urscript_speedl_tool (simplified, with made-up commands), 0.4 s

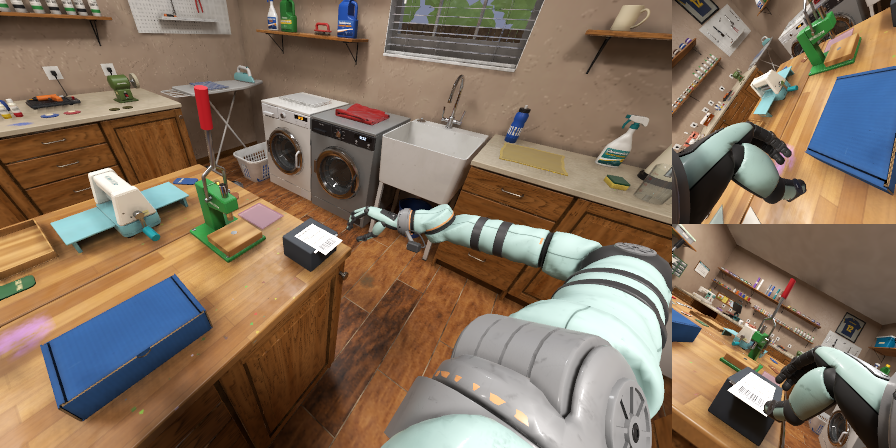R 73 421 510, -62 78 7, -64 -56 52, 24, tips 13 21 104, 18 58 105, 4 58 105. L -475 377 159, 0 100 0, 40 0 -91, 32, tips 13 -17 105, 18 -62 105, 3 -62 106. Base. Head -47 35. Camera 556, 3 61 79, 100 -6 0

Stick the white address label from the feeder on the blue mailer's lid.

right: speedl(in_tool([-0.019, -0.026, 0.060, -0.63, 0.03, -0.25]), a=5)
right: rq_move(178)
right: set_thumb([0.000, 0.000, 0.000])
right: set_index([0.000, 0.000, 0.000])
right: set_middle([0.000, 0.000, 0.000])
left: speedl(in_tool([0.000, 0.000, 0.000, 0.00, 0.00, 0.00]), a=5)
left: rq_move(153)
left: set_thumb([0.000, 0.000, 0.000])
left: set_index([0.000, 0.000, 0.000])
left: set_middle([0.000, 0.000, 0.000])
set_base([0.000, 0.000, 0.000])
set_head([0.00, 0.00])
